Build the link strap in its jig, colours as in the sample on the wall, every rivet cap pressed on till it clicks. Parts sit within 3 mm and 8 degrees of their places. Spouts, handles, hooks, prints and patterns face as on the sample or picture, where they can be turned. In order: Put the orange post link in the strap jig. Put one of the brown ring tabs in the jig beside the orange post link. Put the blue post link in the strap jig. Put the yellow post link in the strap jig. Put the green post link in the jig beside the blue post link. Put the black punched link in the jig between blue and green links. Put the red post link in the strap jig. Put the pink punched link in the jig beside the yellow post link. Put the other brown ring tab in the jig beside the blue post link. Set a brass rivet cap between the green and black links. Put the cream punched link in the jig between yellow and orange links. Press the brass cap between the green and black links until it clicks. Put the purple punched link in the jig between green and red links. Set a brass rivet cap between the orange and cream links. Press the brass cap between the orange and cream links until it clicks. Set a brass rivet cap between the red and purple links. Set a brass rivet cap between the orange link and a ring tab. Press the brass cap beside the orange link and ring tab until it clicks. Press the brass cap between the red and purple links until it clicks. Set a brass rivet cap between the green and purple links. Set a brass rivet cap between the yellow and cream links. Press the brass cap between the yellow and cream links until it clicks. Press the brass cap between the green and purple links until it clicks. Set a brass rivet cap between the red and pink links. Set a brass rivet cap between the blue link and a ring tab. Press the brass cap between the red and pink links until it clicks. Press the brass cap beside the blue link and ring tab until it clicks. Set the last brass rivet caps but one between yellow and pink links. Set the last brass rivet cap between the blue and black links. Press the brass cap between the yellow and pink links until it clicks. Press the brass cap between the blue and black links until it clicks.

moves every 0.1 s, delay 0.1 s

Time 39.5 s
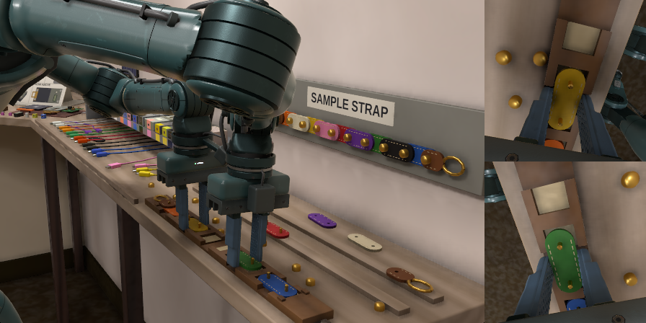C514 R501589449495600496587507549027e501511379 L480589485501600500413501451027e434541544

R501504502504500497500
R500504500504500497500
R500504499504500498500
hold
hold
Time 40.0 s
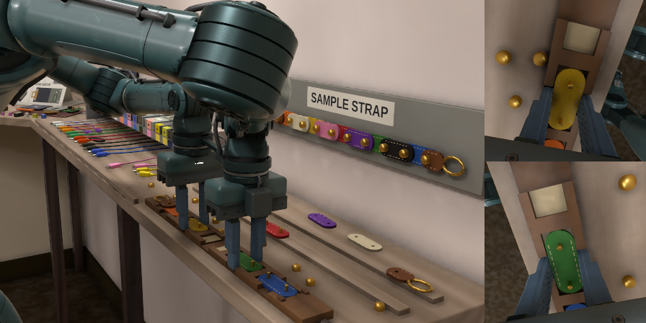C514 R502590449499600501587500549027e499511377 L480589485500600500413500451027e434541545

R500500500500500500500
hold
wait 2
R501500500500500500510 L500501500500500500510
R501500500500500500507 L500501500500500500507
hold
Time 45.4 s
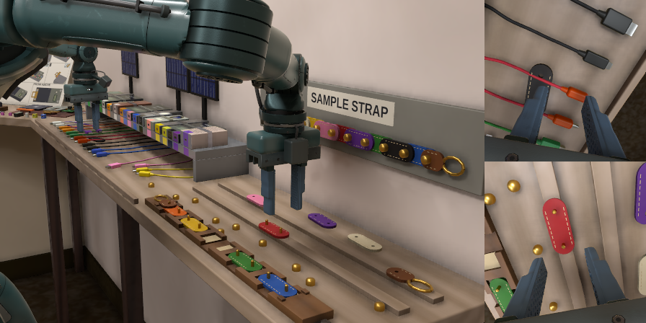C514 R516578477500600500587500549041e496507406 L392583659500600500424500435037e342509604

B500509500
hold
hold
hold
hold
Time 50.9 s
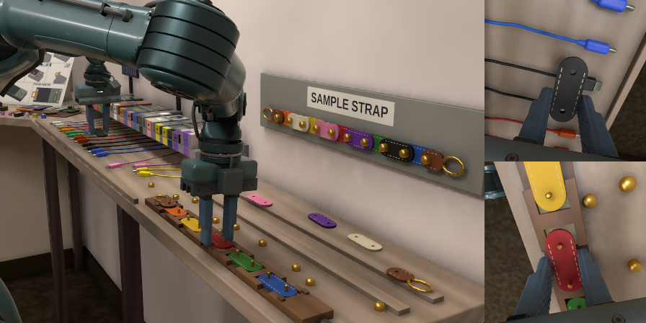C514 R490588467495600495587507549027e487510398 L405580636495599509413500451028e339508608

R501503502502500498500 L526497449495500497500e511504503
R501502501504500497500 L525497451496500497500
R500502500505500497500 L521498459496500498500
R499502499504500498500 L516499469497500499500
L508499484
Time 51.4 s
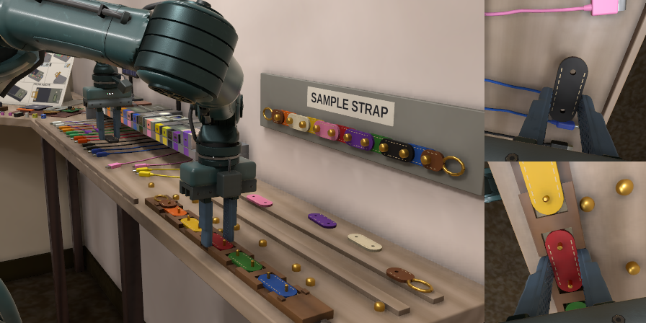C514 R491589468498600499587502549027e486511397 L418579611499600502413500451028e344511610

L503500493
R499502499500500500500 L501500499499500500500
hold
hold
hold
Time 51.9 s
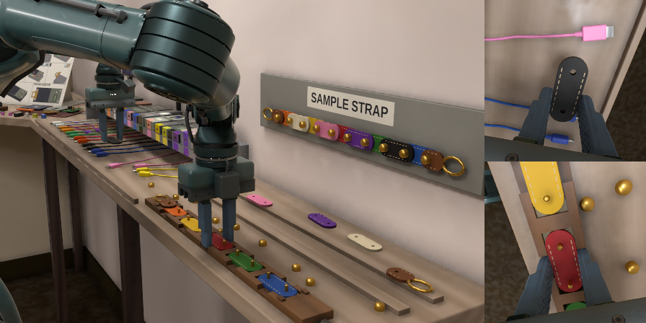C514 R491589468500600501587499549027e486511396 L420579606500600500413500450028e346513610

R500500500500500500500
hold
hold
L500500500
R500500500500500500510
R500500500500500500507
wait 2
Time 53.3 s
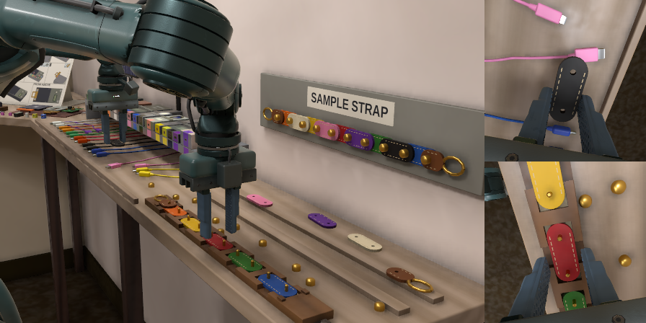C514 R492584468500600500583500556034e486508395 L425579596500600500413500450028e354518610

R511493505500471500500 L531501438
R514494505500467500500 L532500436
R515495506500464500500 L532500436e558522486
R515496506501462500500 L531501436
R514496506501462500500 L532501437
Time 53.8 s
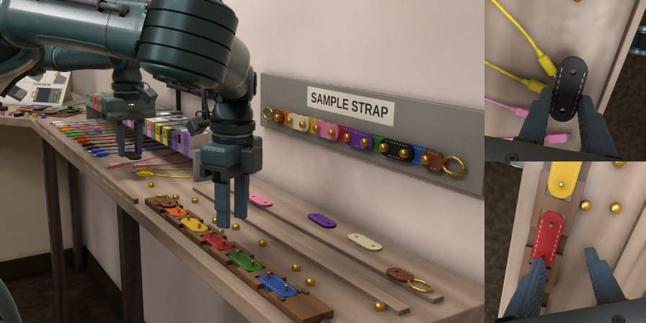C514 R497581470499600500546500589041e487507398 L440579567499600500413500450028e376528606

R515496506500463499500e505493507 L532501436500501499500
R515495506500463499500 L532501435
R515495506500463500500 L532501436
R515496505500462500500 L532501436500500500500
R515496506500462500500 L531501435
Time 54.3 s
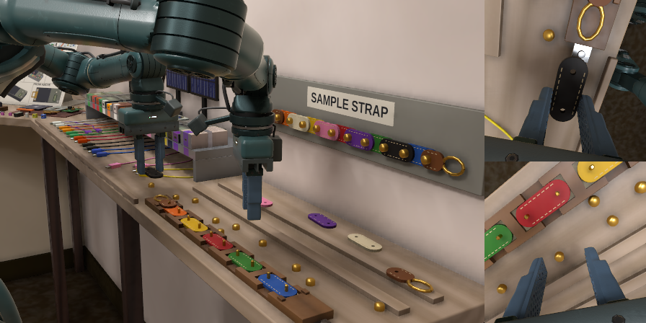C514 R506578473499600500474500597041e490505402 L458580530500600500413500451028e411537583

R515496506500462499500 L530500437
R514496506500463499500 L528500443
R514496506500464500500 L524500452
R513497505500466500500 L518500464
R511498505501470500500 L512501476
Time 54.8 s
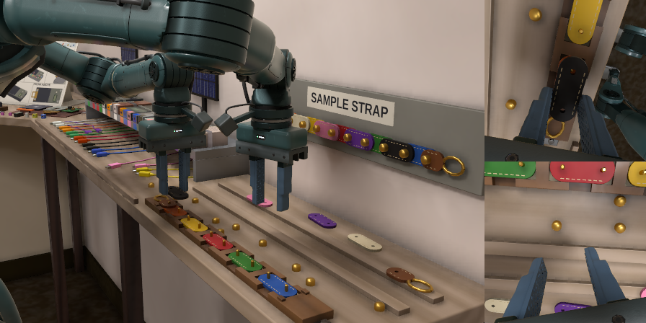C514 R512576476500600500424500565041e492505406 L471580503499600501413500451028e426537562

R508499504501476500500 L507501487
R506500503500484500500 L503500495
R503500501500492500500
R501500501500497500500
R501500500
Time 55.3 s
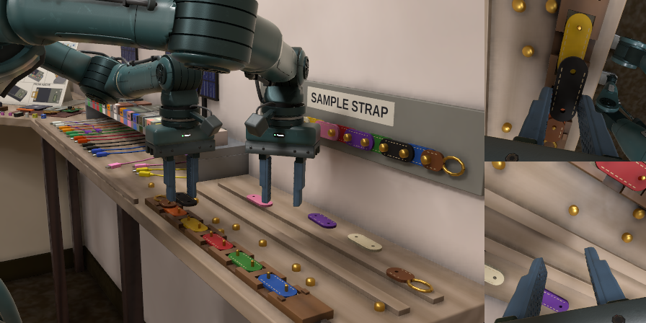C514 R516576478500600500405499532041e493505408 L474580496500600500413500451028e429536555

hold
hold
hold
B500498500
B500495500
B500490500
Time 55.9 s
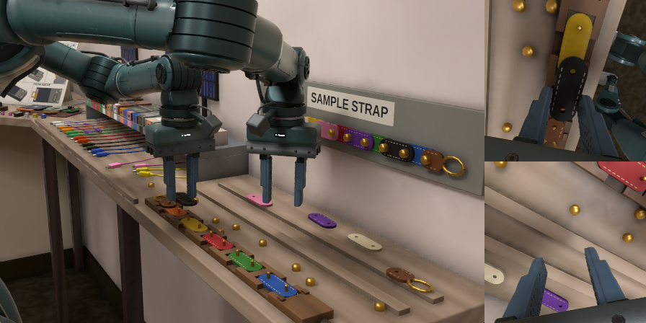C514 R517576478500600500405500532041e493505408 L474580496500600500413500451028e429536555

B500484500
B500479500
B500476499
B500472499
B500469499
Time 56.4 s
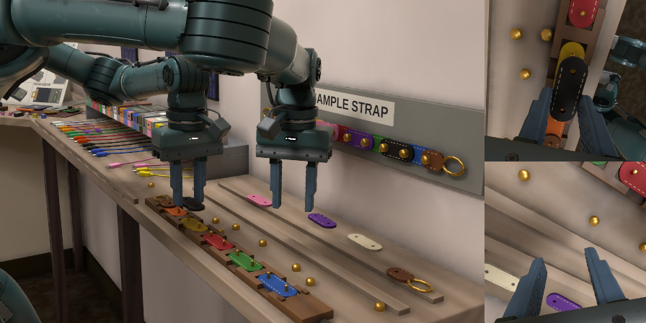C514 R521576470500600500405500532041e497505401 L478580488500600500413500451028e433536548

B500466500
B500464500
B500462500
B500462499
B500461499
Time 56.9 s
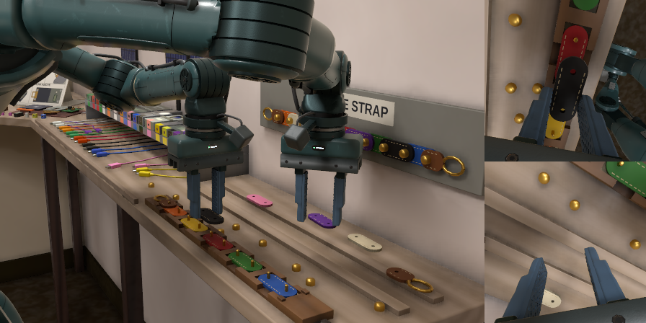C514 R530576455500600500405500532041e506505385 L487580472500600500413500451028e442536532

B500461499
B500462500
B500464499
B500466499
B500469499
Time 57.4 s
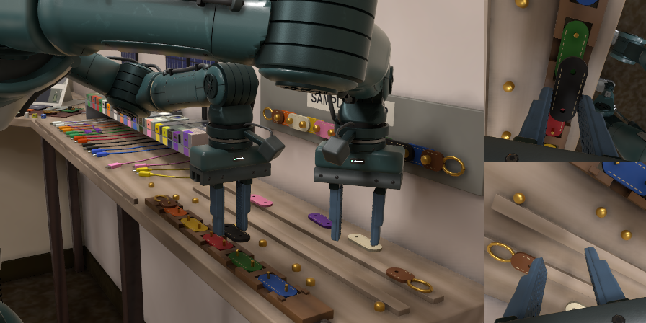C514 R540576437500600500405499532041e515505367 L497580455500600500413500451028e452536514

B500472500
B499475500
B499479500
B500484500
B501489500
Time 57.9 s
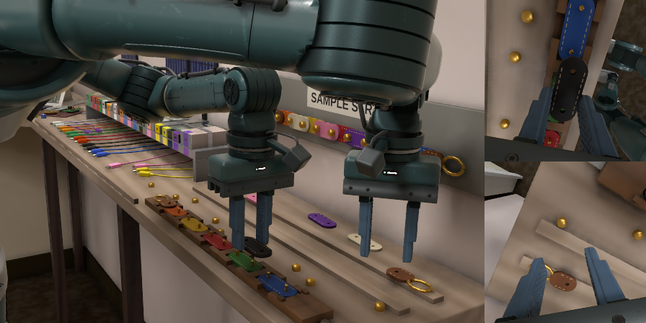C514 R546576424500600500405499532041e522505354 L504580442500600500412500452028e459536502

B500494500
hold
hold
hold
hold
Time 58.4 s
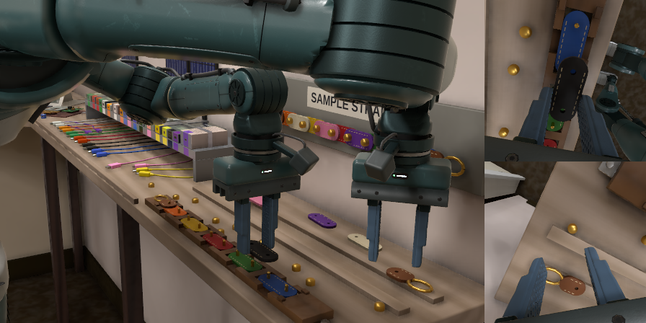C514 R548575421500600500405500532041e523505352 L505580439500600500412500452028e461536499

hold
hold
L500505501
L501510502
L501513503500499500500
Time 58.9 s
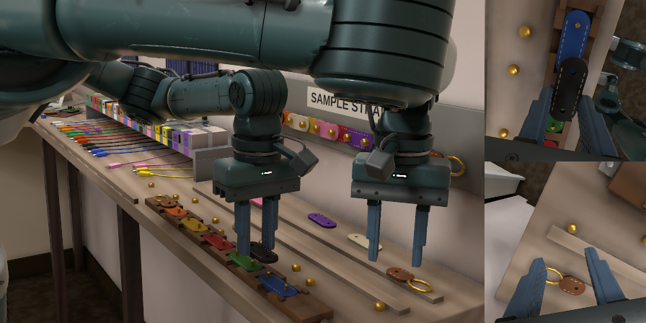C514 R548576421500600500405500532041e523505352 L505581440500600500413500452028e461536499

L501512503
L501509501
L500506500
L500506500
L500506500
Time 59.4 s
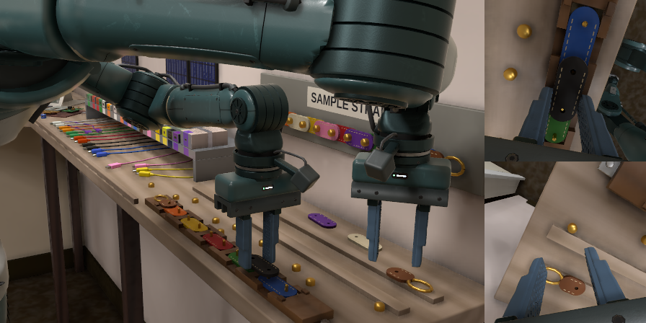C514 R548576421500600500405500532041e523505352 L506586440500600500413500451028e459538499

L500505500
L500503499
L500502500
hold
hold
L500501500499500500506
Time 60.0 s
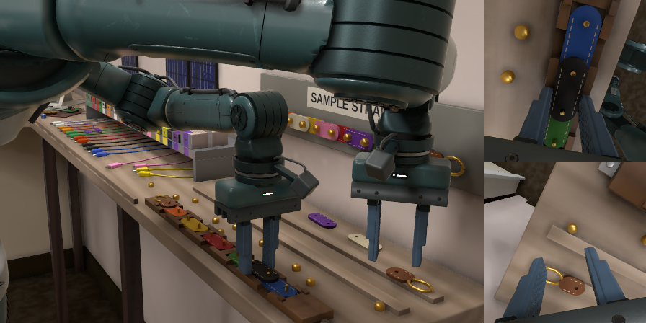C514 R548576421500600500405500532041e523505352 L506588440500600500413500451028e459539499

hold
L500500500500500500500
hold
R500501502500497500500 L500496501
R501502505500493500500 L500488502
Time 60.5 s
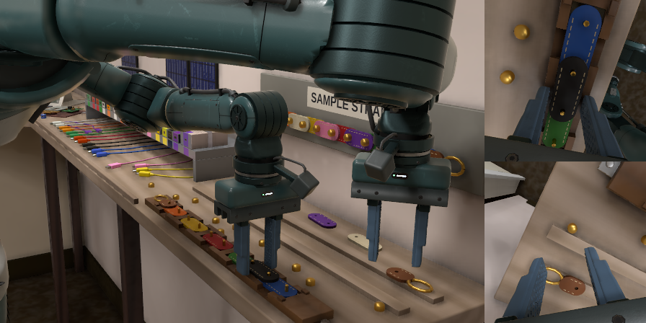C514 R548576421500600500405500532041e523505352 L506588440500600500413500451034e459539499

R502503511500486500500 L500484509
R502505516500479500500 L500487519
R503507520500473500500 L500492533500500500507
R503509522500467500500 L500496546
R503509522500466500500 L500499559
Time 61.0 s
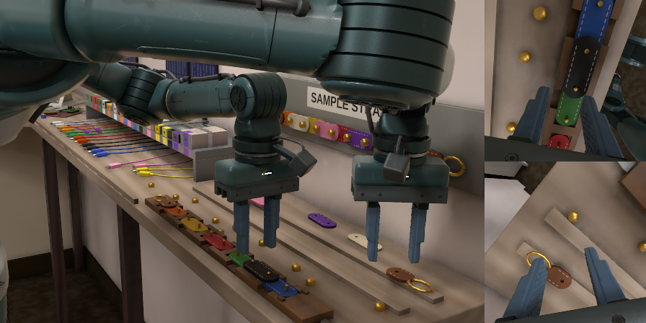C514 R549578428499600500400499503041e525506358 L506582448500600500413500451034e458537506

R503508521500470499500 L499501568
R503507518500476499500 L499501572500499501500
R502505513500483500500 L499500574
R501503507500490500500 L499500573
L499500571
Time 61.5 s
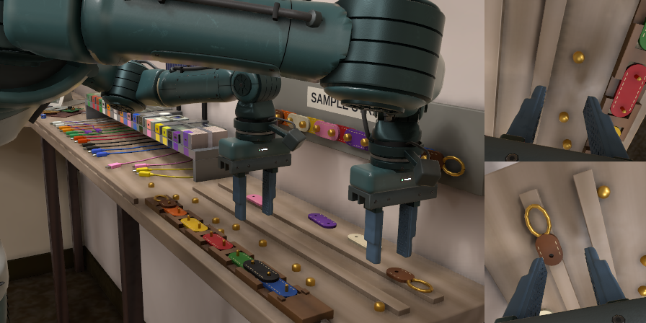C514 R550582437500600500410500456041e527509368 L506582483500600500413500450041e445535527

R500501501501499500500 L500500563
L500500553
R500500500500500500500 L500500539e488491513
L499500525
L500500513
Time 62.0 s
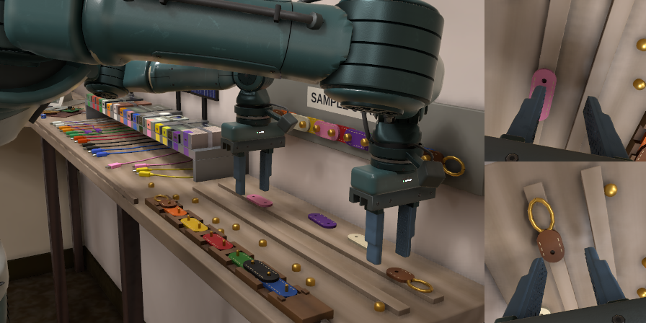C514 R550582438500600500412500453041e528509369 L506582514500600500413500450041e434529540

hold
hold
hold
R503503501 L502503501
R505507502500499500500 L505507502
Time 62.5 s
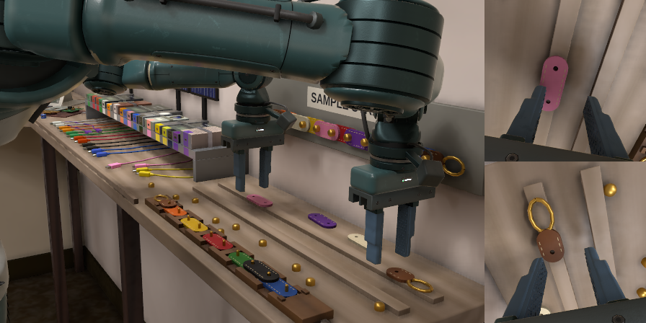C514 R550582438500600500412500453041e528509369 L506582517500600500413500450041e434529540

R507510503500498500500 L508511504
R508512503500498500500 L509513504500501500500
R506513502 L506513503
R503512501 L503512502
R501507500 L501507501
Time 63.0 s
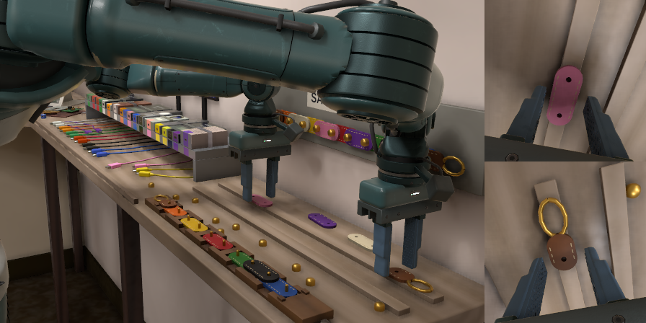C514 R554588440500600500413500451041e528511372 L509588518499600500413500451041e436531538

L500503500
hold
R500500500
R500500500500500500486 L500500500500500500486
hold
hold
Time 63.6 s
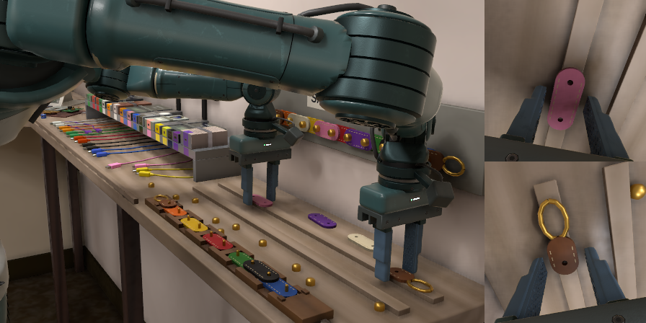C514 R554589440500600500413500451039e527512372 L509590518500600500413500451039e436531537

hold
R500499500 L499499500
R497493498 L497492498
R492486496 L493486495
R483483492 L488483488
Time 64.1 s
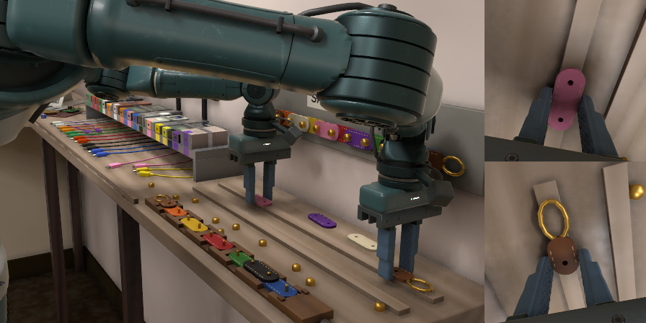C514 R553588439500600500413500451028e527512372 L509588518500600500413500451028e436531538

R474485489 L484484479
R464490487e497491477 L481490468
R455496485e496493477 L479497458
R449500482 L476501451
R448500482 L475500447
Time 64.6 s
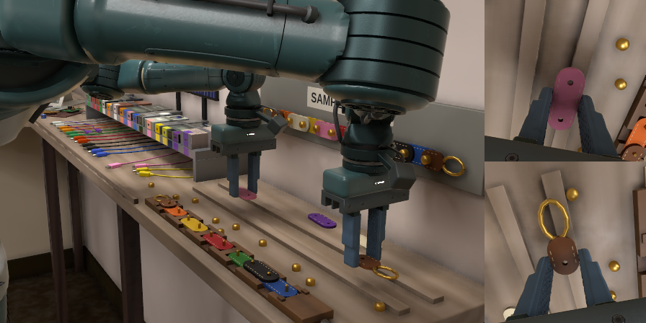C514 R536582433501600500413501451028e526508359 L499582502500600500413500451028e433533538

R451501483500500501500 L475500447
R459500486 L477500451500500500500
R473500491 L481500460
R486500495 L486500471
R495501498 L492500485e504501496
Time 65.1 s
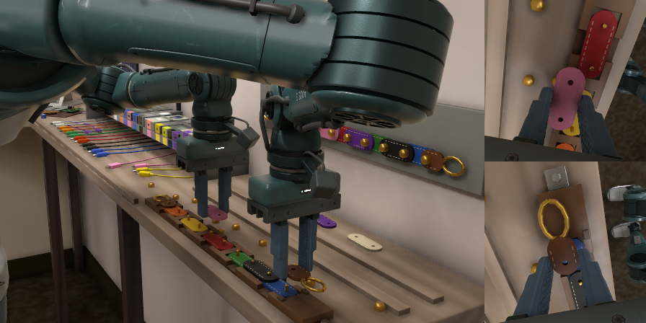C514 R516582426500600500413500451028e524508353 L488582480500600500413501451028e436538533

hold
L500500500
hold
hold
hold
R500502500 L500503500
